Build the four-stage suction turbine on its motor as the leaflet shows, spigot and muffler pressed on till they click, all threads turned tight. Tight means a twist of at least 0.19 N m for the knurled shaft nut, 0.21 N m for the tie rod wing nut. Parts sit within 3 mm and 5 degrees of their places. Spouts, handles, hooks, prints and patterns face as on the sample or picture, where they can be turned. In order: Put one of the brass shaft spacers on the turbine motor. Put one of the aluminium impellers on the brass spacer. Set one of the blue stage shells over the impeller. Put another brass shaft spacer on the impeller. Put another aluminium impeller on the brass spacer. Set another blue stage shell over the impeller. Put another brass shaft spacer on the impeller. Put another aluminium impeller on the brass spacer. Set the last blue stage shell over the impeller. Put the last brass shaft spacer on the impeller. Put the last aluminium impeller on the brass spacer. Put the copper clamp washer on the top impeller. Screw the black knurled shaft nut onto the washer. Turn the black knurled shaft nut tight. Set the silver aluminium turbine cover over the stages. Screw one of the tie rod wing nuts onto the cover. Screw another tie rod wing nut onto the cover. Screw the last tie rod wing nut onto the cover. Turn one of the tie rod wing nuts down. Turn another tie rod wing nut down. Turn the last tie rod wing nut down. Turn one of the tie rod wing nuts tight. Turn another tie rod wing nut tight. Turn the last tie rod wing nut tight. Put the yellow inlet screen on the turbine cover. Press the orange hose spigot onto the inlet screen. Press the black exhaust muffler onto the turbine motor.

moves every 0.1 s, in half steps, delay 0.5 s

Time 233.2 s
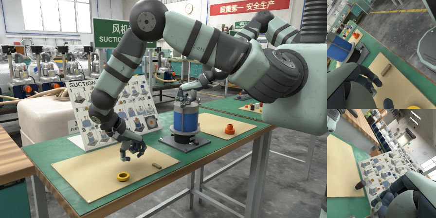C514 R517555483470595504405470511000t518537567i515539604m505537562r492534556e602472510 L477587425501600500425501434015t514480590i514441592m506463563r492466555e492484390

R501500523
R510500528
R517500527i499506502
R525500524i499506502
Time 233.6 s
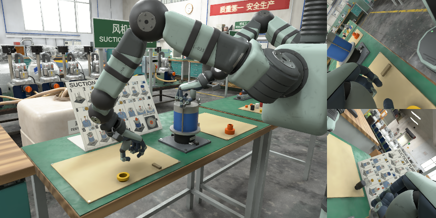C514 R517555483470595504405470511000t518537567i515538604m505537562r492534556e602472510 L477587425501600500425501434015t514480590i514441592m506463563r492466555e492484390

R530500517i499505501
R526498507i500501500
R524498501i500501500
Ri500499500
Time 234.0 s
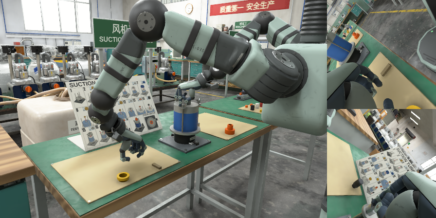C514 R517555487470595503405470511000t518537567i515540604m505537562r492534556e604473512 L477588425501600500425501434015t514480590i514441592m506463563r492466555e492484390

Ri500498499
Ri501496499
Ri501494498
R507500496i501493498
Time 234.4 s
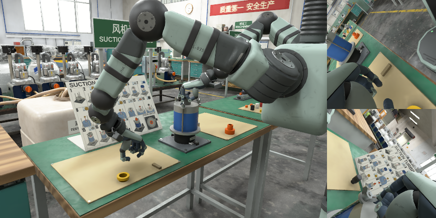C514 R521555490470595504405469511000t518537567i513546606m505537562r492534556e608473515 L477588425501600500425501434015t514480590i514441592m506463563r492466555e492483390

R509500492i501490497
R514500486i501492498
R515500477i501491498
R510500471i502491497
R500500466i502490497
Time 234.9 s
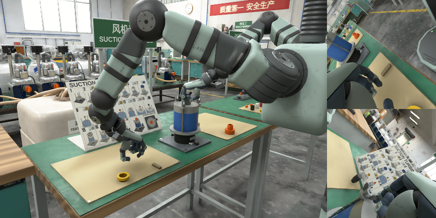C514 R522555491470595504405469511000t518537567i513547606m505537562r492534556e609473515 L477588425501600500425501434015t514480590i514441592m506463563r492466555e492483390

R494500461i502490497
R485498460i502489496
R480498457i501491497
R477500457i501493497
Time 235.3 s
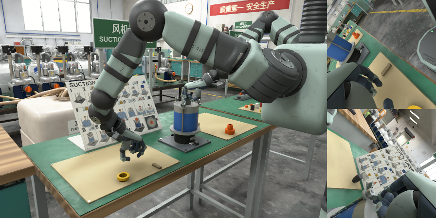C514 R523555489470595504406469511000t518537567i513546606m505537562r492534556e609472514 L477588426501600500425501434015t514480590i514441592m506463563r492466555e492483390

R478498458i501494498
R483498457i501497499
Ri500501501
R488498455i499503501
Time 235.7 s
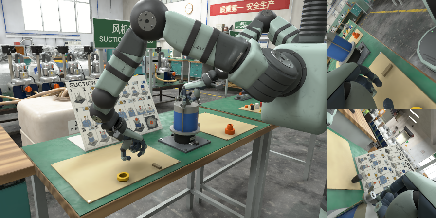C514 R521555488470595506406469512000t518537567i514540604m505537562r492534556e606471511 L477587427501600499425500434015t514480590i514441592m506463563r492466555e492483390

Ri499505502
R487496453i499505502
R488486455i499506502
R487474456
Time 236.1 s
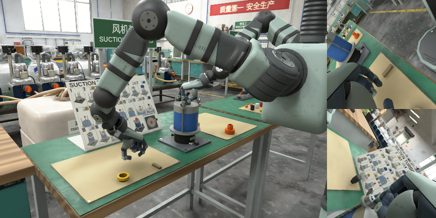C514 R519555489470595506405470512000t518536568i516533602m505537562r492534556e603471510 L478587427501600499425500434015t514480590i514441592m506463563r492466555e492483390

R485456460496494501500i499506502e513490500
R484440472495488504500i499507502e526490507
R482434491495480507500e542496522
R495466541500474500500e547518541
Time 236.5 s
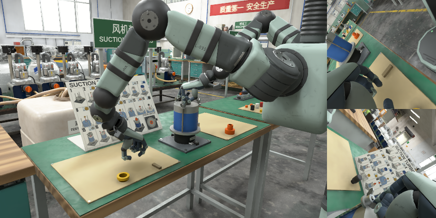C514 R519555489470595506405470512000t517536568i515534602m505537562r492534556e603471510 L478587426501600499425500434015t514480590i514441592m506463563r492466555e492484389

R495484563498466501500i500501500
R496492571498462501500
R496496561500462500500
R493496548500460500500i500501500
